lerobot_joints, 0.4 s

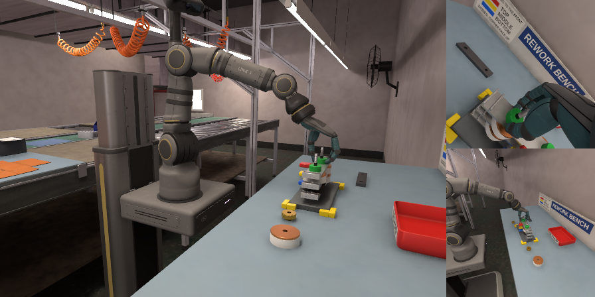R joints 15 -4 23 114 -7 33 14, 483 65 93, 0 0 -100, 100 0 0, 21, tips 13 21 105, 18 55 106, 3 54 105. Torso joints 424. Base. Camera 582 -698 258, -45 87 -19, 89 46 0
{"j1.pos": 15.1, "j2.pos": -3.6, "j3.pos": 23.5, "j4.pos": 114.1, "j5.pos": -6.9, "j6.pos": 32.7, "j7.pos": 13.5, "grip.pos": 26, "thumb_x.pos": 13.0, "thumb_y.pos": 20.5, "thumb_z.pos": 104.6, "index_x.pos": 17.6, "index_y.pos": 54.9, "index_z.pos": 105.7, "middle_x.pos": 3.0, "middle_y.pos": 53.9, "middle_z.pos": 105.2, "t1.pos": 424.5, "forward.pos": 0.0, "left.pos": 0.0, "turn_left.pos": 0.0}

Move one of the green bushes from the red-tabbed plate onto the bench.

{"j1.pos": 14.9, "j2.pos": -5.2, "j3.pos": 22.8, "j4.pos": 109.7, "j5.pos": -4.8, "j6.pos": 38.4, "j7.pos": 11.5, "grip.pos": 8, "thumb_x.pos": 14.0, "thumb_y.pos": 30.5, "thumb_z.pos": 102.6, "index_x.pos": 17.4, "index_y.pos": 48.6, "index_z.pos": 104.0, "middle_x.pos": 3.2, "middle_y.pos": 51.5, "middle_z.pos": 104.3, "t1.pos": 424.5, "forward.pos": 0.0, "left.pos": 0.0, "turn_left.pos": 0.0}
